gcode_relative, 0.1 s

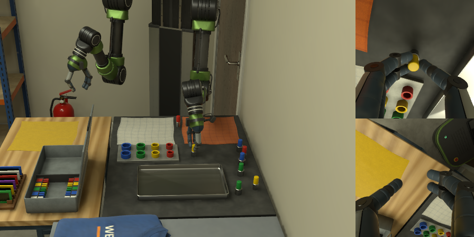R 440 -242 988, 0 0 -100, -86 51 0, 40, tips 0 -29 145, 12 28 146, -12 28 146. L 538 349 871, -4 -3 -100, 80 60 -5, 10, tips 0 15 146, 12 -12 147, -12 -13 147. Base. Camera 2124 862 1868, -83 -31 -46, -36 93 2

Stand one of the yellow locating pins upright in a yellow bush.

T1 G91 G1 X0.0 Y0.0 Z0.0 A0.0 B0.0 C0.0 S39.7
T2 G91 G1 X0.0 Y0.0 Z0.0 A0.0 B0.0 C0.0 S0.0
T2 M100 (thumb) 0.0 -5.8 -3.1
T2 M100 (index) 0.0 3.4 -2.0
T2 M100 (middle) 0.0 3.9 -2.2
